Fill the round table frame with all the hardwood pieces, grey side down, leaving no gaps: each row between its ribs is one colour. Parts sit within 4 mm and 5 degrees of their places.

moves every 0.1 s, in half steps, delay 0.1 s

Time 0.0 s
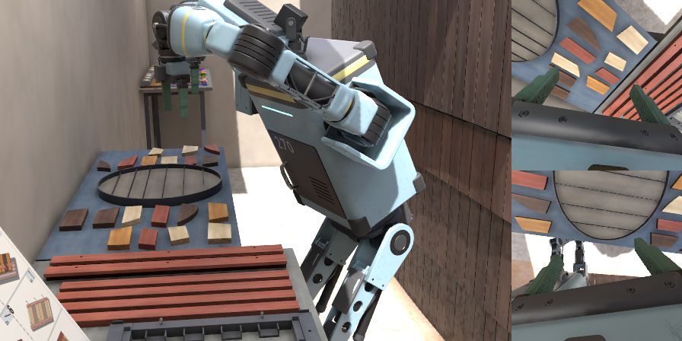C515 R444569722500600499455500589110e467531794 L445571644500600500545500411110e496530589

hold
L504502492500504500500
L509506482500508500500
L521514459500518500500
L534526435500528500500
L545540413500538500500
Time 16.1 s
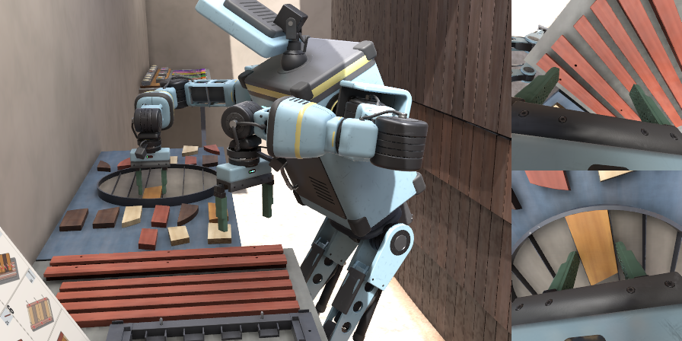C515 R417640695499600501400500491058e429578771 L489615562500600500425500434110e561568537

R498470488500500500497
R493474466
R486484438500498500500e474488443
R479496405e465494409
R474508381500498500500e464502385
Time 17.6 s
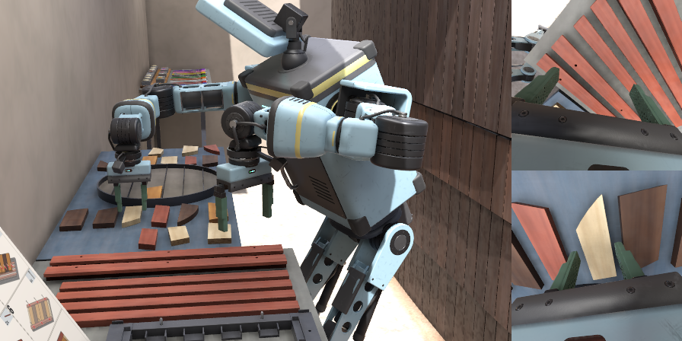C515 R410641657501600500401500489055e420578733 L489615562500600500425500434110e561568537

R496520504
R498512502
R502506500
R502502500
hold
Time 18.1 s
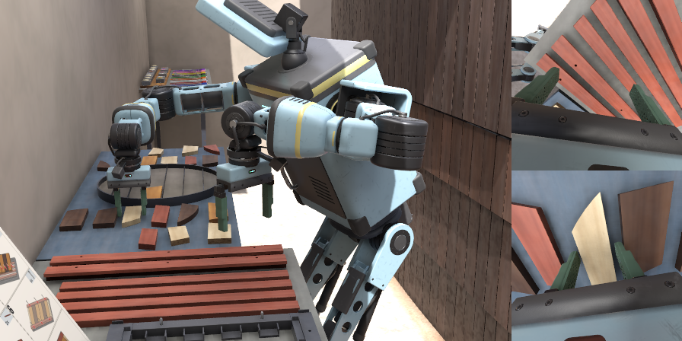C515 R409644658501600500401500489055e420580734 L489615562500600500425500434110e561568537

R500500500500500502482
hold
hold
hold
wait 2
R500490500
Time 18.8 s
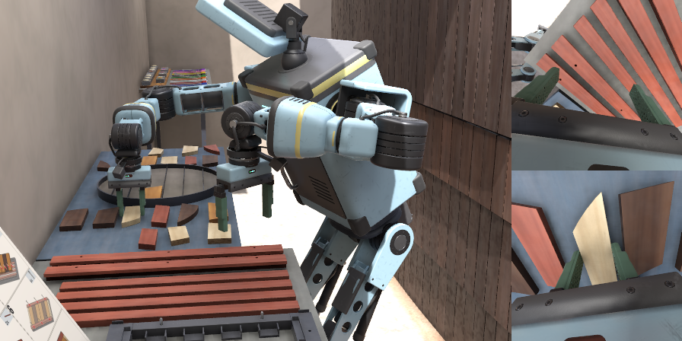C515 R409644658500600500401500489045e420580734 L489615562500600500425500434110e561568537

R500478500
R500460502500502500490
R498450508500508498500
R495454524500524500500
R491470544500544500500
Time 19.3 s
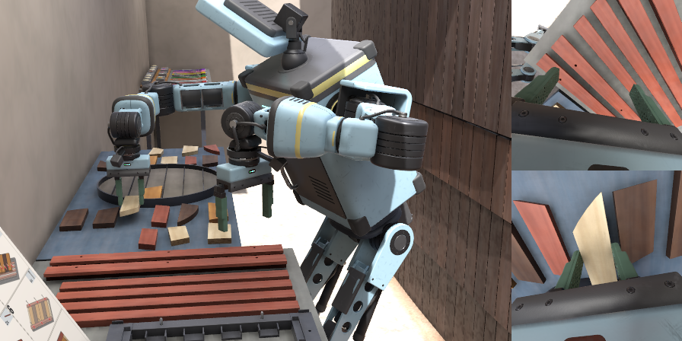C515 R409635659500600500400500494045e420577735 L489615562500600500425500434110e561568537

R486486568500566500500e506488564
R481496585500584498500e510492578
R479500595500596498500e517498586
R479502597500598500500e523500587
R479500597500598500500e527500583
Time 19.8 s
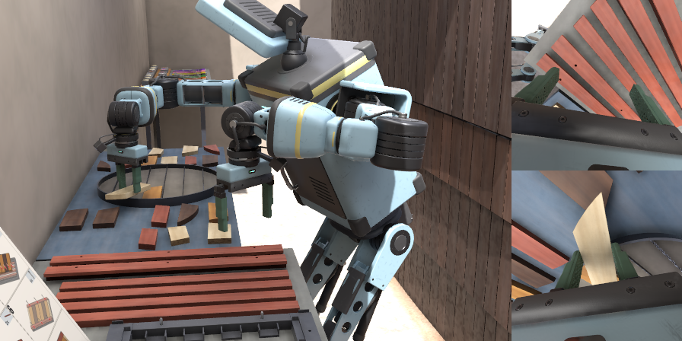C515 R404633680500600500421500561045e422574753 L489615562500600500425500434110e561568537

R479502599500600498500e530500579
R477500597500600498500
R477500597500600500500
R477500597502600500500
R477500597502600500500
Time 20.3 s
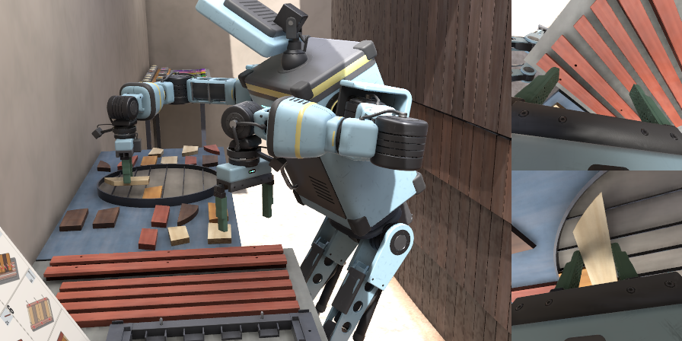C515 R398633706500600500501500600045e431575774 L489615562500600500425500434110e561568537

R477500599500600500500
R477500597500598500500e544494557
R477502597500598500500e542492549
R477504595500598500500
R481506587500590500500
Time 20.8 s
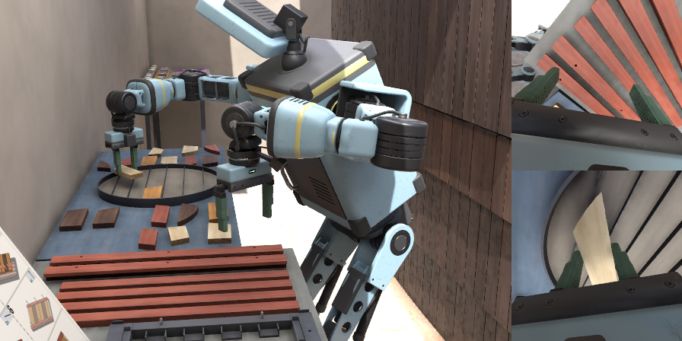C515 R391633733500600500581500559045e442574789 L489615562500600500425500434110e561568537

R484510575500576500500
R488510552502554500500
R491506532502532500500
R496502514500514500500
hold
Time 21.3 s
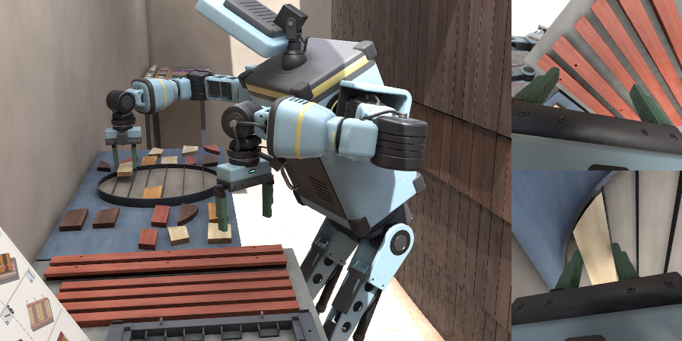C515 R388635748500600501600500510045e448575796 L489615562500600500425500434110e561568537

R500500500
R500500498500500500500
hold
hold
R500506500
R500512500502500500500
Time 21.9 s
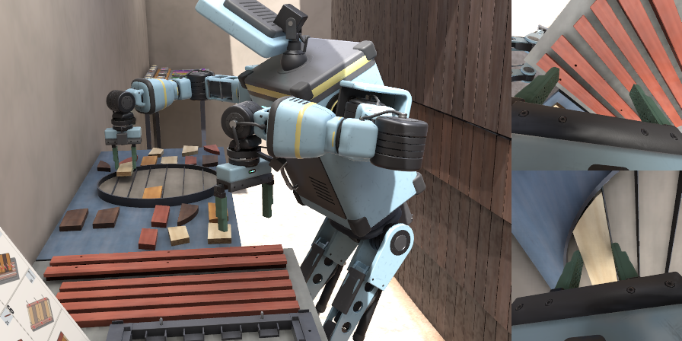C515 R388635748500600500600500509045e448575796 L489615562500600500425500434110e561568537

R500516502
R500518502
R500518504
R500514506
R500510504
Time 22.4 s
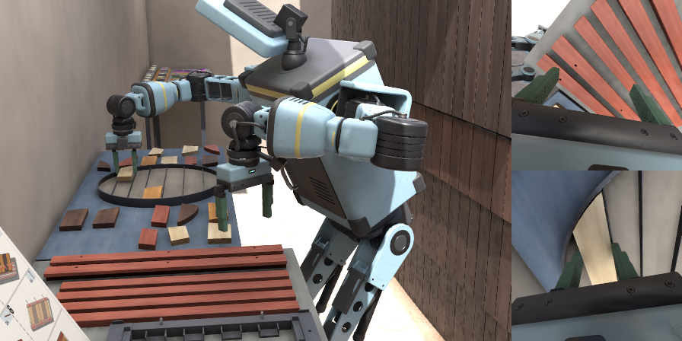C515 R388639748500600501600500509045e448576796 L489615562500600500425500434110e561568537

R500508500
hold
hold
R500502500500500500510
R500502500500500500507
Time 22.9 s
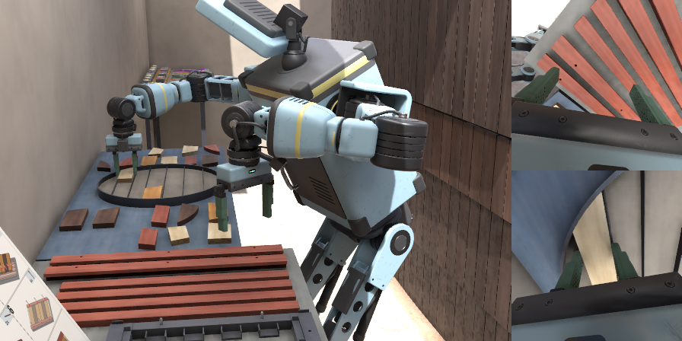C515 R388641749500600501600499509045e448576796 L489615562500600500425500434110e561568537

hold
hold
R498498500
R498492500
R500486498
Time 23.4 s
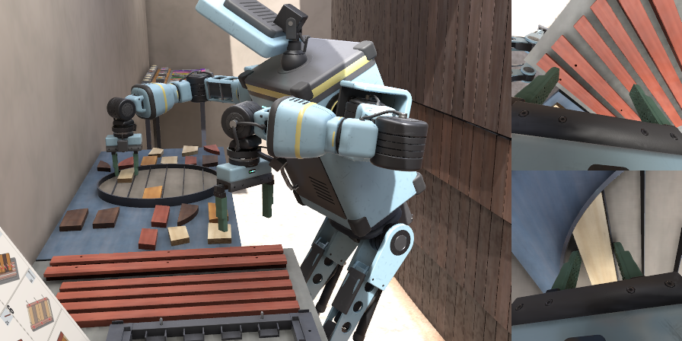C515 R388641749501600501600499509052e448576796 L489615562500600500425500434110e561568537

R502476496500498500500
R506470490500492500508
R513472470500478500500
R524482445500460500500
R537492415500438500500e475494477
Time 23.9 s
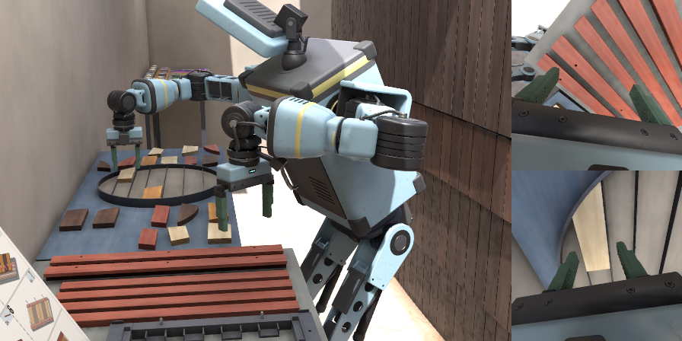C515 R390635744500600501598500520060e448576795 L489615562500600500425500434110e561568537

R547498392500422498500e467494469
R552500380500414498500e457498455
R554502378500410498500e450502444
R556498374498408500500e448500434
R556500374498408500500e446500422
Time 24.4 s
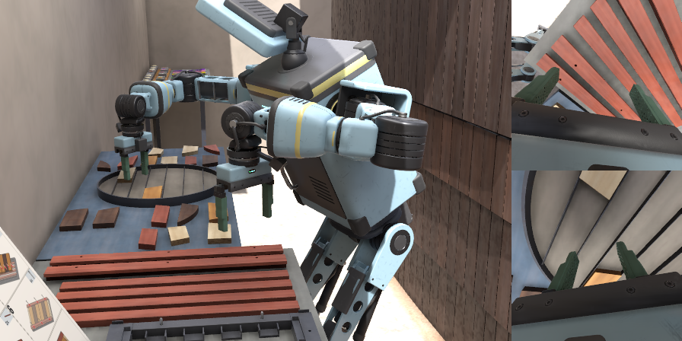C515 R403634714501600501557499582060e438575785 L489615562500600500425500434110e561568537

R554500374500410500500e445498410
R554500376500410498500
R552498374498408498500
R552502376498408500500
R554500376500408500500e470498379
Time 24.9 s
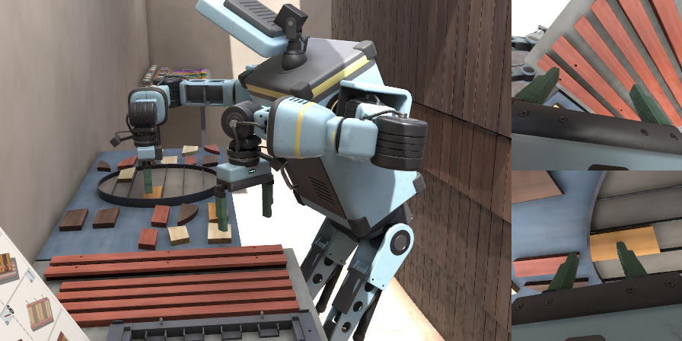C515 R418634680501600500474500597060e424575760 L489615562500600500425500434110e561568537

R554500376500410500500e480494373
R552500374498410500500e490498372
R554502374498408500500e500504374
R554504374498408500500e512504370
R552510376500410500500e524506371
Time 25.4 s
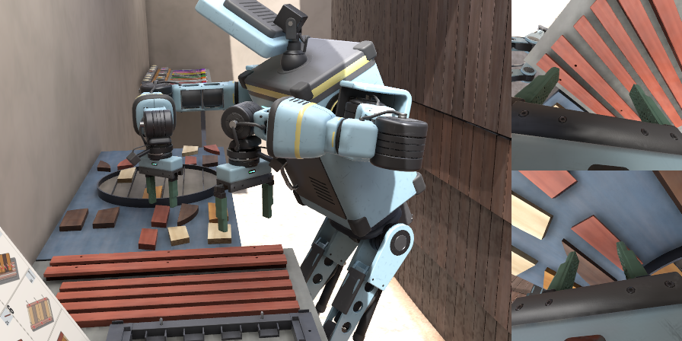C515 R434634646500600500410500544060e420575726 L489615562500600500425500434110e561568537

R549522388500418500500e530512385
R541528405498430500500e533516405
R528526433498450500500
R515516460498470500500
R505510482498486500500
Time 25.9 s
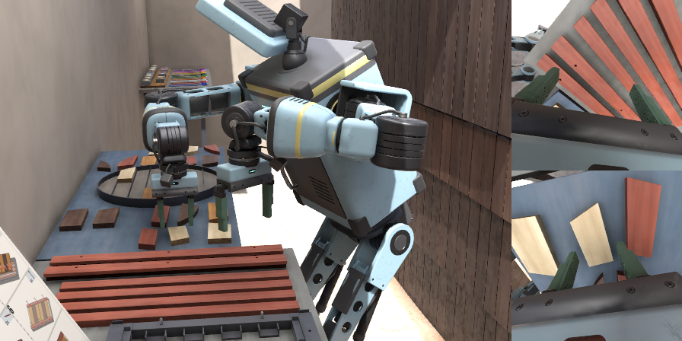C515 R445640621501600501402501482060e428578698 L489615562500600500425500434110e561568537

R502502494
R500500500500500500500
hold
R498502500
R498510502
R500518502
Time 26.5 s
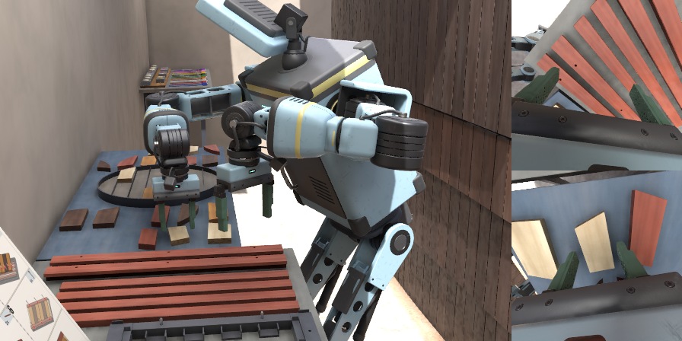C515 R445641620501600500402501479060e429579695 L489615562500600500425500434110e561568537

R500518500
R500512500
R500506500
hold
hold
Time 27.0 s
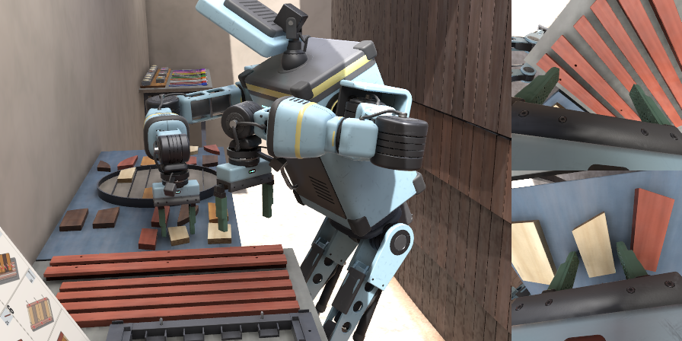C515 R445644620501600500402501479060e429581695 L489615562500600500425500434110e561568537

R500500500500500500477
hold
hold
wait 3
R500490500500500500490
R500476500
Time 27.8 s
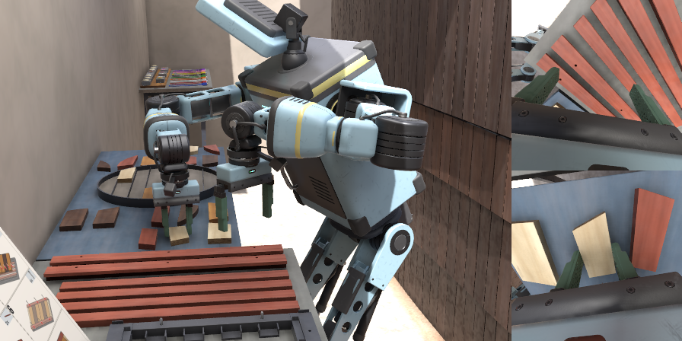C515 R445644620501600500402501479045e429581695 L489615562500600500425500434110e561568537

R498460502
R496450510
R487456528e485470528
R476472551500502500500
R458486577
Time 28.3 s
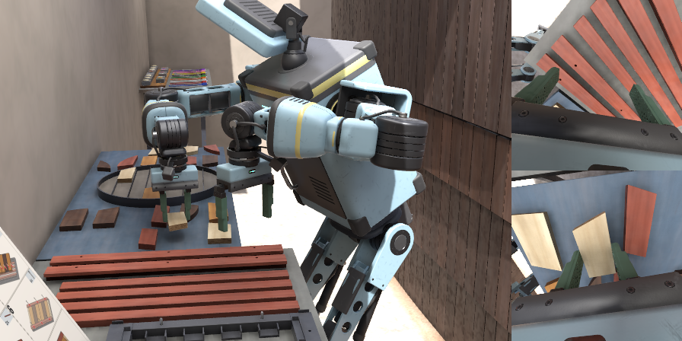C515 R444634623501600500402501479044e428576698 L489615562500600500425500434110e561568537

R449494596502504500500
R443500608502504500500e475498607
R441502610500504498500e482496617
R441502610500504498500e490496618
R443502612502504500500
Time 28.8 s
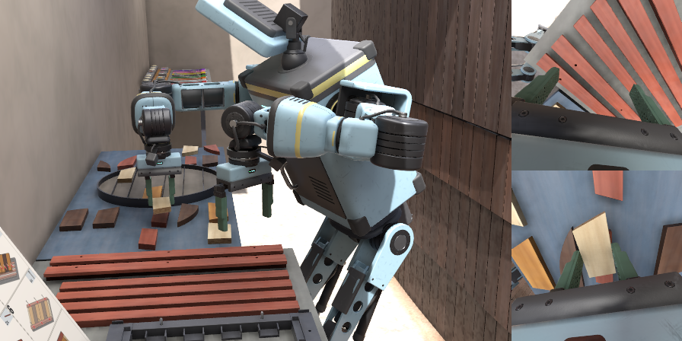C515 R430633648500600500402500482044e420574725 L489615562499600500425499434110e561568537

R441498612502504500500
R441498610500504500500
R443500610500504500500e523496607
R443500612500504500500e529494599
R441500612500504500500e533496591
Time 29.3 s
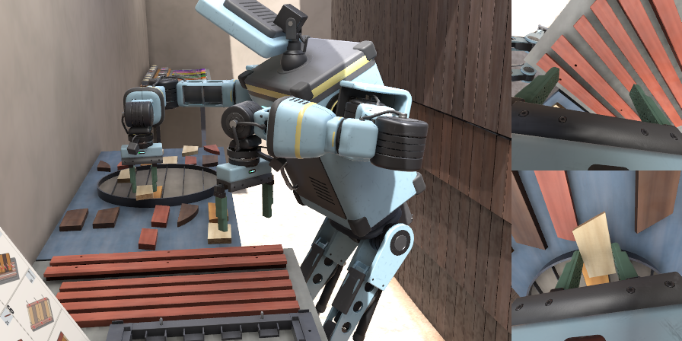C515 R414633678501600500401501486044e423574755 L489615562500600500425500434110e561568537

R441502610502504500500
R441500610502504500500
R443502608500504500500
R447508600500504502500
R455512585500504502500
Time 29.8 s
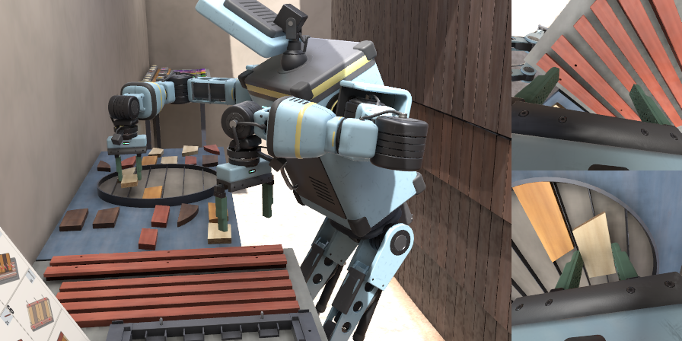C515 R400633705501600500401501489044e432575777 L489615562500600500425500434110e561568537

R468510559
R479506535e510494514
R491502516
hold
hold
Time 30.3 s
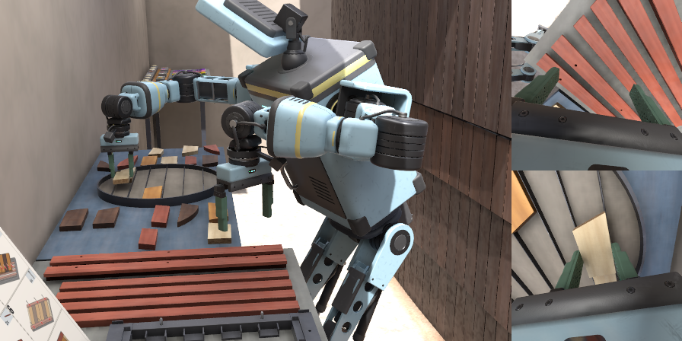C515 R390635723500600500400500491044e437575784 L489615562500600500425500434110e561568537

hold
R502506498
R502514496
R502518498
R500518500
R500518504500502500500
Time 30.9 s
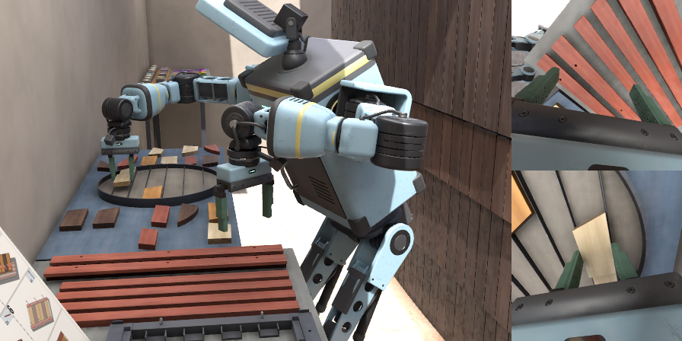C515 R391638722500600500400500491044e437576783 L489615562500600500425500434110e561568537

R500516506
R500512504
R500506500
hold
R500502500
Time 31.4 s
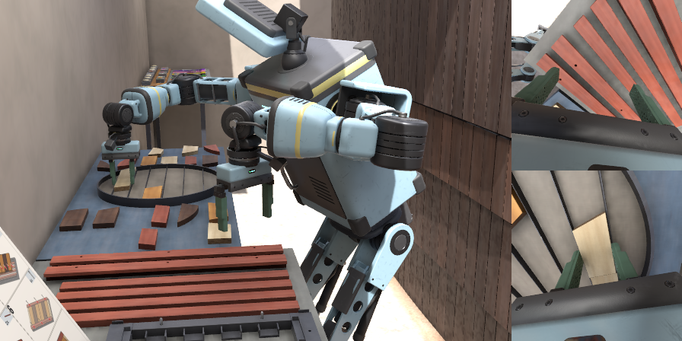C515 R391641723500600500400500492044e437577784 L489615562500600500425500434110e561568537

hold
hold
R500502500500500500510
R500502500500500500507
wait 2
R500498500
R500492500
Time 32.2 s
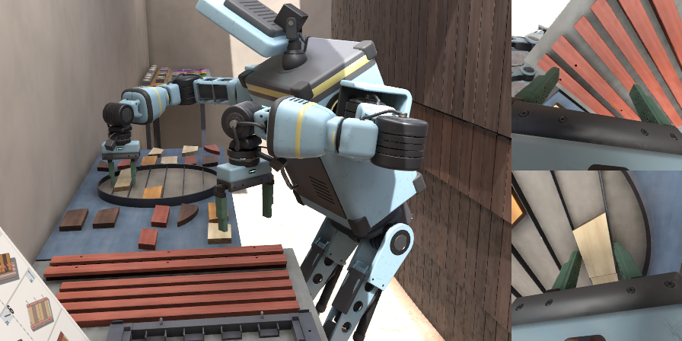C515 R391641723500600500400500492051e437577784 L489615562500600500425500434110e561568537

R500482498
R504470496
R515468484500500500510
R533476465
R552486442
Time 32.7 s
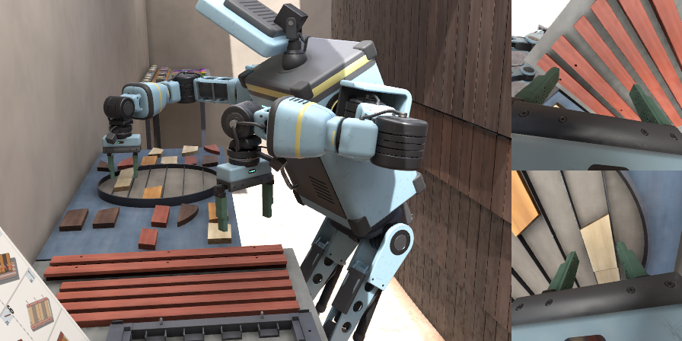C515 R393635720500600500400500492061e437575784 L489615562500600500425500434110e561568537

R572494422500502500500e479494471
R587498407500504500500e473494461
R593500403e466498447
R595500401500502498500e462502433
R595500399500502498500e459502419
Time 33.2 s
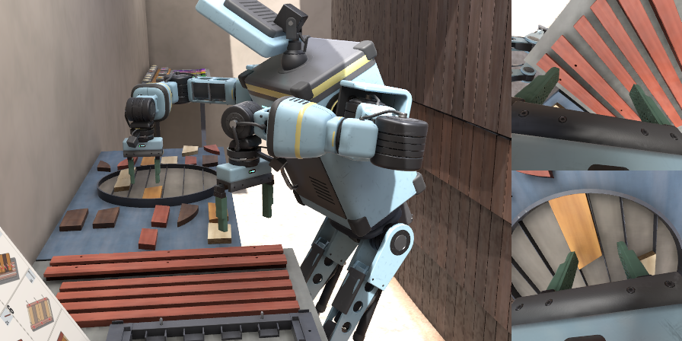C515 R414634698499600500400499494061e431574775 L489615562500600500425500434110e561568537

R595502399500504498500e459502405
R595510399e463506395
R589518405500502500500e471512391
R579524415e481516397
R562530434500502500500e489522414
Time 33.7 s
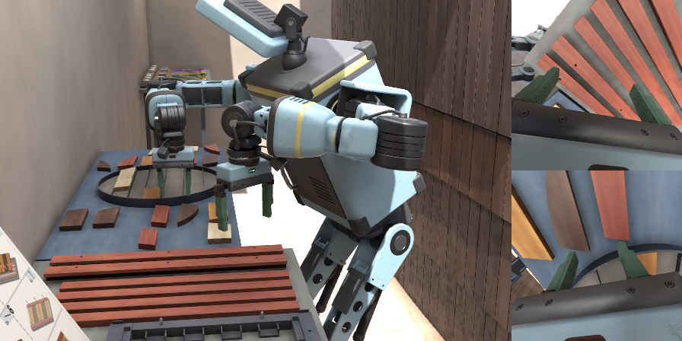C515 R437636674500600501400500496061e421576749 L489615562499600500425499434110e561568537

R541520457e494514446
R521512477
R508504492
hold
hold
